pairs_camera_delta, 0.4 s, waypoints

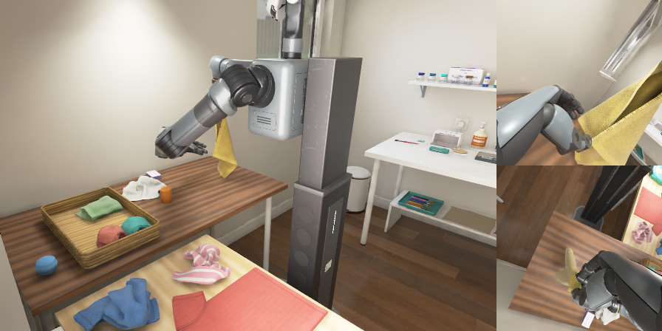R -142 -256 1458, -37 44 82, 35 88 -31, 0, tips 17 41 121, 24 56 124, 6 56 123, -13 53 121. L -218 -78 1512, 90 23 37, 28 36 -89, 41, tips 17 -18 124, 26 -76 125, 6 -75 125, -15 -75 121. Base. Camera 1378, 2 -93 -36

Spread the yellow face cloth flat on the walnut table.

R: position x=+0 y=+0 z=+0 thumb thumb_x=+1 thumb_y=+7 thumb_z=-3 index index_x=+0 index_y=-6 index_z=-2 middle middle_x=+0 middle_y=+0 middle_z=+0 ring ring_x=+0 ring_y=+0 ring_z=+0 | L: position x=+0 y=+0 z=+0 grip=+1 thumb thumb_x=+0 thumb_y=+0 thumb_z=+0 index index_x=+0 index_y=+0 index_z=+0 middle middle_x=+0 middle_y=+0 middle_z=+0 ring ring_x=+0 ring_y=+0 ring_z=+0 | base forward=+0 left=+0 turn_left=+0.0
